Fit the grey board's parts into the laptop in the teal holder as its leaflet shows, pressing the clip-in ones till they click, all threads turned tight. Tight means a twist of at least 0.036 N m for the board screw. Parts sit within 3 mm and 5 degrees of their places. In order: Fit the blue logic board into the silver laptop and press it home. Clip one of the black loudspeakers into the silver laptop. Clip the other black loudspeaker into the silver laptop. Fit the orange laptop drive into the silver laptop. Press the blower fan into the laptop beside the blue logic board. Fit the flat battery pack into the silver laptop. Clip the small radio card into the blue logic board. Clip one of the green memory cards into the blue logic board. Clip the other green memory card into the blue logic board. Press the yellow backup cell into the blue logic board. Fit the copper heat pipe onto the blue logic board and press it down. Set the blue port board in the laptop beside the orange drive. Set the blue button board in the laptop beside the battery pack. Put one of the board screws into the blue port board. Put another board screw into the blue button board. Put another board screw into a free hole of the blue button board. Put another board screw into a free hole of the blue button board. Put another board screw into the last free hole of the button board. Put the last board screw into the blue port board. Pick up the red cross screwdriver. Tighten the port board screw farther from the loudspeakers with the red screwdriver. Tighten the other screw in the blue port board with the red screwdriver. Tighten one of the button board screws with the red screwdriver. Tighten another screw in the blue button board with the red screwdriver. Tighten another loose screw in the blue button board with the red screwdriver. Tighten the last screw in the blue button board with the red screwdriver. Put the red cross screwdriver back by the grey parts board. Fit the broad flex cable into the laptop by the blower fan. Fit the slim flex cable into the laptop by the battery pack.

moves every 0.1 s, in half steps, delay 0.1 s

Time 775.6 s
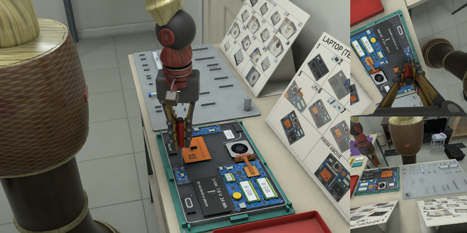C534 R498643437500600500401500511016e453481458

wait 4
R496496502500498500500
hold
R499502501
R499508501
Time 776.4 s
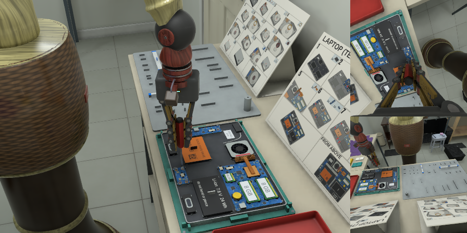C534 R498643437500600500400500510016e453481458

hold
R497502503
R497498500
R497498500
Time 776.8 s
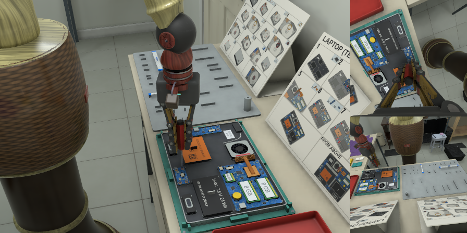C534 R498645437500600500400499510016e454482457

R499498501
R499498504
hold
R494496503
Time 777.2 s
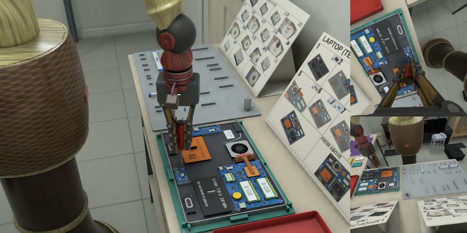C534 R498645437499600500400499510016e455482457

hold
R497498500500506500500
R499500501500540500500
R499500501500580500500
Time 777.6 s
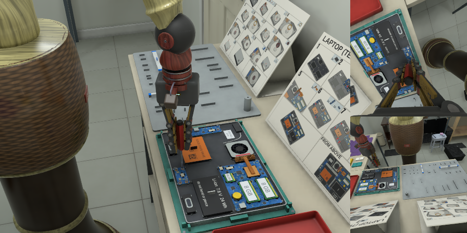C534 R498645437500600500401500514016e454482457

R497498503500604500500
R499498501500610500500
R499498501500610500500
R499498501500610500500
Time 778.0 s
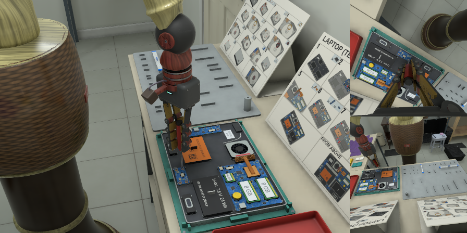C534 R498646437500600500436500576016e455482458

R499498501500610500500
R497498503501610499500
R496496502501608499500
R497496503500608500500
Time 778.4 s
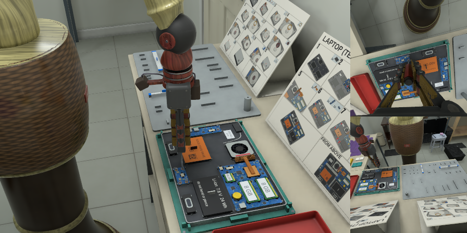C534 R498646437500600500509500600016e455482458

R499496501501610501500
R499496501500610500500
R499496501501610499500
R497496503500608500500
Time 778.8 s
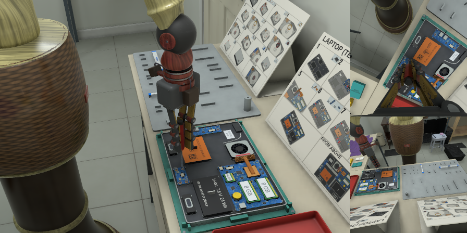C534 R498646437500600500576500565016e455482457

R499496501500610500500
R499496501500610500500
R499496501501610499500
R499496501501610499500
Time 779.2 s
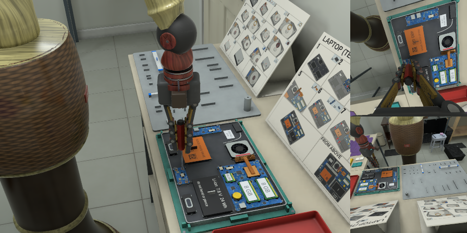C534 R498646437499600500600501492016e455482457

R499496501500610500500
R499496501500608500500
R499496501500608500500
R499496501499610499500
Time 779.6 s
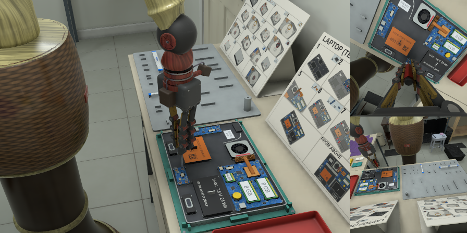C534 R498646437499600500565501424016e455482457

R499496501499610499500
R499496501500604500500
R497490500501570499500
R499482501501526499500
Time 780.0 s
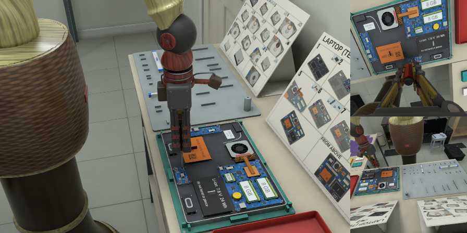C534 R498646437499600500496500400016e455482457

R497484503499466499500
R497492503497420500500
R497498503500396500500
R499496501500392500500
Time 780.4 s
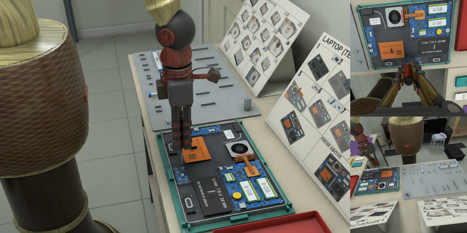C534 R498644437500600500527500404016e454481458

R497496500500392500500
R497496503500392500500
R497496503500390500500
R497496503500390500500
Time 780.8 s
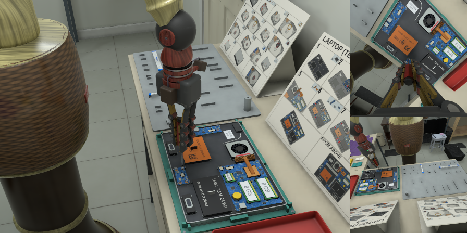C534 R498644437500600500587500450016e454481458

R497496503500390500500
R496496502500392500500
R497498500499392499500
R497498500499390499500
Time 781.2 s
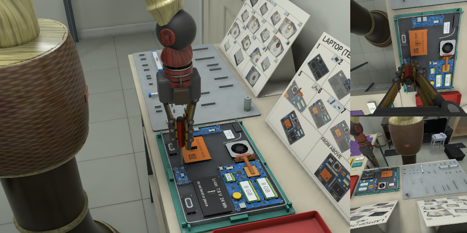C534 R498644437499600500597501526016e454481458

R497496503500390500500
R497496503500390500500
R499496501500390500500
R497496500500390500500
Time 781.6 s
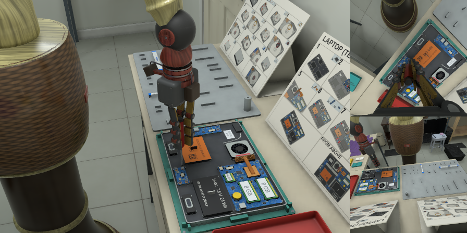C534 R498644437500600500550500587016e454481458

R497496500500392500500
R496496502499392499500
R497496503499390499500
R497496503499390499500
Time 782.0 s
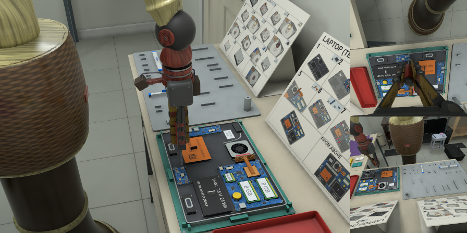C534 R498644437500600500474500597016e454481458

R499496501500390500500
R497498500500390500500
R497496500500390500500
R497496500499396499500
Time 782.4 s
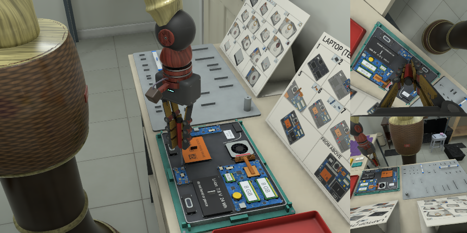C534 R498644437500600500413499550016e454481458

R499496501499430499500
hold
R497496503500494500500
hold
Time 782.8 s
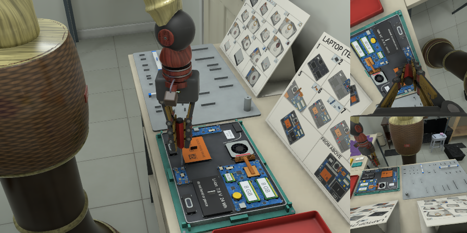C534 R498644437500600500401500511016e454481458

hold
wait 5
R499502501
R499506501
R499506501
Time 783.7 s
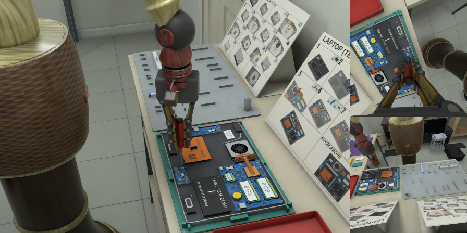C534 R498644437500600500401500511016e454481458

R499502501
hold
R497498500
R499498501
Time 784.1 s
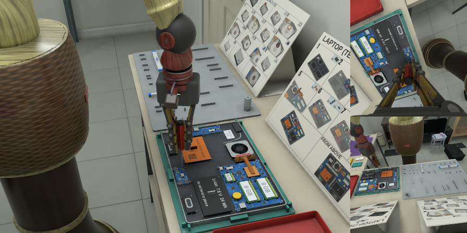C534 R498645437500600500401500511016e454482457

R499498504
R497498506
R493498504
R493500502
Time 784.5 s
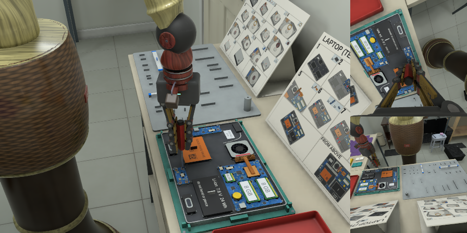C534 R498645437500600500401500511016e455482458

R497500500500506500500
R500500500500544500500
R500500500500584500500
R499500501500606500500
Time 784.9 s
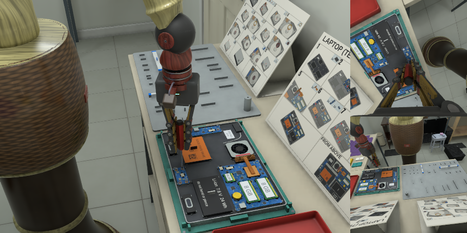C534 R498645437500600500403500522016e454482457

R497500503500610500500
R497498503500610500500
R499498501500608500500
R499498501500610500500
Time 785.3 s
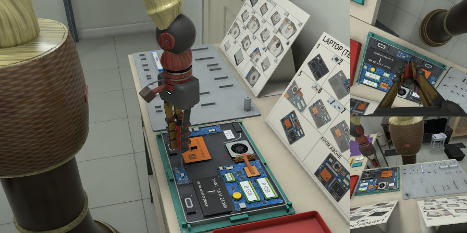C534 R498646437500600500445500584016e455482458

R499498501500610500500
R497498503501610499500
R499498501501610499500
R499498501500610500500
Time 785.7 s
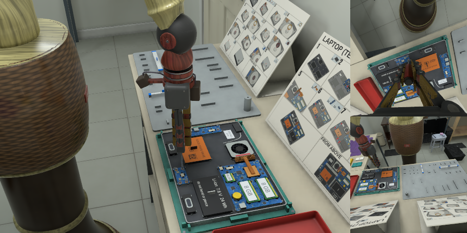C534 R498646437499600500520500598016e455482457

R499498501500606500500
R497496503500478500500
hold
hold
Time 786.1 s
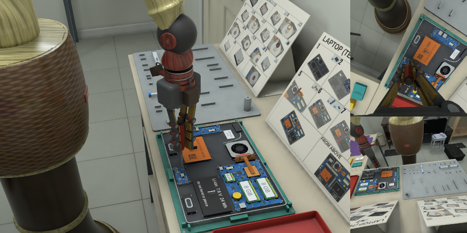C534 R498646437499600500565501576016e455482457

hold
hold
R496490502500496500500
R494486500501488499500
